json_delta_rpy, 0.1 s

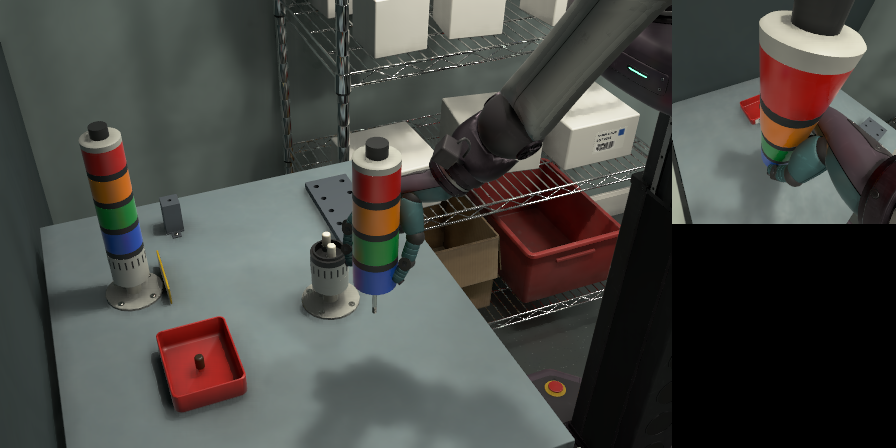R 494 83 199, 37 27 -89, 57 -82 -1, 48, tips 15 13 125, 24 77 126, 6 76 125, -10 43 56, -22 42 51. Base. Camera 803 772 833, -28 -75 -60, -93 36 -2

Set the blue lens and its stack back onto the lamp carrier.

{"arm": {"position": {"x": 0.6, "y": -21.3, "z": 0.8}, "grip": 0.35, "thumb": {"thumb_x": 0.0, "thumb_y": -4.1, "thumb_z": 1.5}, "index": {"index_x": 0.5, "index_y": 2.0, "index_z": 0.5}, "middle": {"middle_x": 0.0, "middle_y": 2.0, "middle_z": 1.0}}}
